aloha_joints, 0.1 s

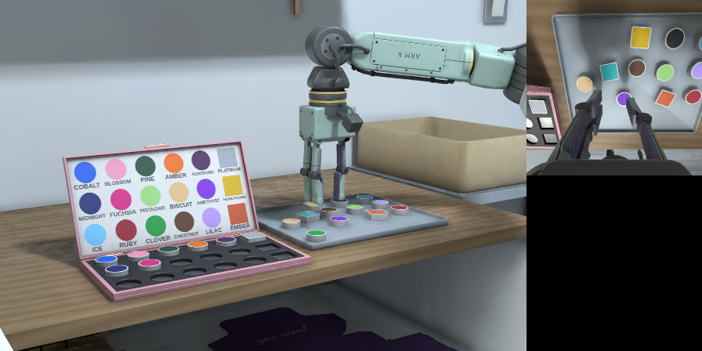R joints 46 103 -77 111 -73 97 -111, 661 91 66, 0 1 -100, -3 -100 -1, 39. Torso joints 550. Base. Camera -332 812 345, 84 -50 -20, -52 -86 -1
[0.802, 1.800, -1.346, 1.936, -1.273, 1.687, -1.936, 0.33, 0.550, 0.000, 0.000, 0.000]

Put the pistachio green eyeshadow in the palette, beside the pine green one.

[0.883, 1.780, -1.348, 1.886, -1.301, 1.712, -2.066, 0.33, 0.550, 0.000, 0.000, 0.000]
